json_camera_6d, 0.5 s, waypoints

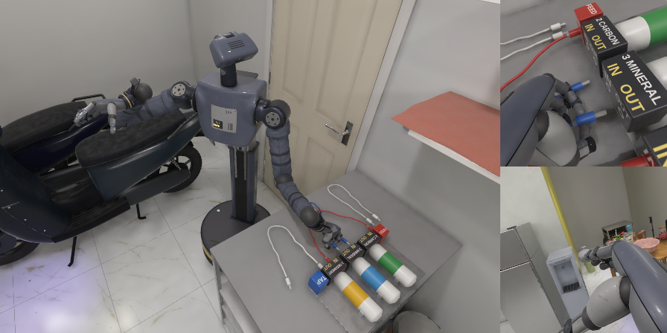R -544 -144 981, -16 92 -36, -93 -26 -25, 96, tips 15 -12 123, 21 106 124, 4 106 125, -13 107 122, -28 104 102. L 348 335 1167, 17 92 36, -79 34 -50, 4, tips 18 -34 106, 19 -59 108, 6 -45 63, -10 -43 56, -22 -42 51. Camera 1058, 1 -74 -67
{"right": {"position": [-0.544, -0.144, 0.981], "rotation": [0.326, -0.298, -0.897, -0.932, -0.263, -0.251], "gripper": 0.096, "thumb": [0.015, -0.012, 0.123], "index": [0.021, 0.106, 0.124], "middle": [0.004, 0.106, 0.125], "ring": [-0.013, 0.107, 0.122], "little": [-0.028, 0.104, 0.102]}, "left": {"position": [0.348, 0.335, 1.167], "rotation": [0.584, 0.200, -0.786, -0.794, 0.340, -0.504], "gripper": 0.004, "thumb": [0.018, -0.034, 0.106], "index": [0.019, -0.059, 0.108], "middle": [0.006, -0.045, 0.063], "ring": [-0.010, -0.043, 0.056], "little": [-0.022, -0.042, 0.051]}}

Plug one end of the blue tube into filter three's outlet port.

{"right": {"position": [-0.543, -0.143, 0.980], "rotation": [0.326, -0.298, -0.897, -0.932, -0.263, -0.250], "gripper": 0.096, "thumb": [0.015, -0.012, 0.123], "index": [0.021, 0.106, 0.124], "middle": [0.004, 0.106, 0.125], "ring": [-0.013, 0.107, 0.122], "little": [-0.028, 0.104, 0.102]}, "left": {"position": [0.346, 0.345, 1.164], "rotation": [0.583, 0.200, -0.787, -0.796, 0.337, -0.504], "gripper": 0.000, "thumb": [0.019, -0.037, 0.105], "index": [0.019, -0.055, 0.106], "middle": [0.006, -0.045, 0.064], "ring": [-0.010, -0.042, 0.056], "little": [-0.021, -0.041, 0.051]}}
